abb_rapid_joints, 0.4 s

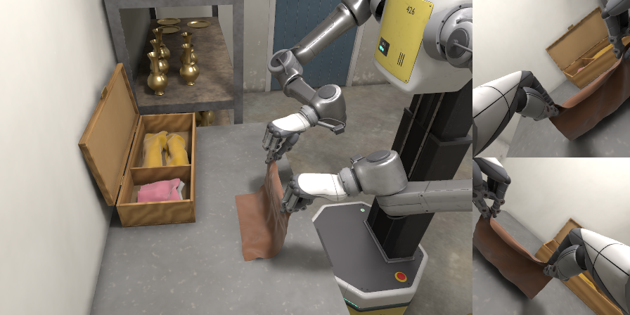R joints 54 8 -87 104 -12 -91 91, 524 189 151, 42 12 -90, 86 25 44, 0, tips 17 41 135, 18 56 136, 7 48 68, -11 47 60. L joints 4 86 -48 122 -33 -32 111, 524 386 151, 44 -6 -90, -89 13 -44, 0, tips 17 -44 135, 18 -57 136, 7 -48 68, -11 -47 60. Torso joints 789. Base. Camera 710 924 742, -9 -78 -61, -99 12 0
T_ROB_R: MoveAbsJ [53.8,7.9,-86.6,104.3,-12.0,-90.7,90.6], vmax, fine, tool0;
T_ROB_R: g_MoveTo 0.0;
T_ROB_R: Set_thumb [16.9,41.3,135.4];
T_ROB_R: Set_index [17.9,55.7,135.7];
T_ROB_R: Set_middle [6.8,48.3,67.7];
T_ROB_R: Set_ring [-10.6,46.8,60.3];
T_ROB_L: MoveAbsJ [4.3,86.2,-48.0,121.9,-32.9,-32.0,110.9], vmax, fine, tool0;
T_ROB_L: g_MoveTo 0.0;
T_ROB_L: Set_thumb [17.4,-44.4,135.4];
T_ROB_L: Set_index [17.6,-57.4,136.1];
T_ROB_L: Set_middle [6.6,-48.4,67.5];
T_ROB_L: Set_ring [-10.9,-47.0,60.4];
Set_torso [789.0];
Set_base [0.0,0.0,0.0];

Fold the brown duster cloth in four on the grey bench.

T_ROB_R: MoveAbsJ [51.8,7.2,-89.0,103.5,-12.4,-90.8,91.8], vmax, fine, tool0;
T_ROB_R: g_MoveTo 0.1;
T_ROB_R: Set_thumb [20.0,67.7,124.5];
T_ROB_R: Set_index [22.0,31.6,125.0];
T_ROB_R: Set_middle [6.8,48.2,67.5];
T_ROB_R: Set_ring [-10.6,46.9,60.3];
T_ROB_L: MoveAbsJ [1.5,84.4,-48.3,120.9,-34.9,-31.7,110.9], vmax, fine, tool0;
T_ROB_L: Set_thumb [20.5,-69.8,125.5];
T_ROB_L: Set_index [22.6,-34.3,126.1];
T_ROB_L: Set_middle [6.6,-48.4,67.4];
Set_base [-0.1,0.0,0.0];
